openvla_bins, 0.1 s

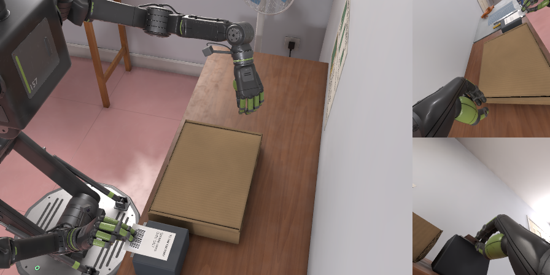R -191 248 1081, 97 24 -10, 8 -66 -75, 0, tips 15 40 124, 24 52 125, 5 52 125, -10 40 61, -21 40 55. L 108 -93 1323, -1 64 77, -27 -74 61, 10, tips 16 -34 124, 21 -59 126, 4 -59 126, -13 -60 122, -28 -62 109. Base. Camera 1041, 0 -68 -73

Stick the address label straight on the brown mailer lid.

127 126 127 128 128 128 0 128 129 128 128 128 128 128 128 128 128 128 128 128 128 127 128 128 128 128 128 128 27 128 128 128 128 128 128 128 128 128 128 128 128 128 128 128 128 128 128
